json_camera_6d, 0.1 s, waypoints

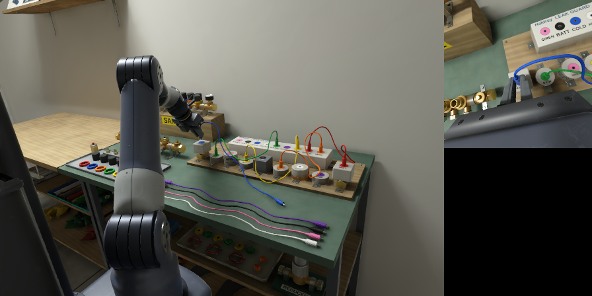R -95 -59 1192, 39 52 76, 83 15 -53, 11. Base. Camera 1362, -8 -93 -37
{"arm": {"position": [-0.095, -0.059, 1.192], "rotation": [0.391, -0.838, 0.380, 0.834, 0.148, -0.531], "gripper": 0.011}, "base": [0.000, 0.000, 0.000]}

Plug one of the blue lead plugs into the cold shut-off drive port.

{"arm": {"position": [-0.094, -0.051, 1.195], "rotation": [0.394, -0.835, 0.384, 0.832, 0.147, -0.535], "gripper": 0.000}, "base": [0.000, 0.000, 0.001]}
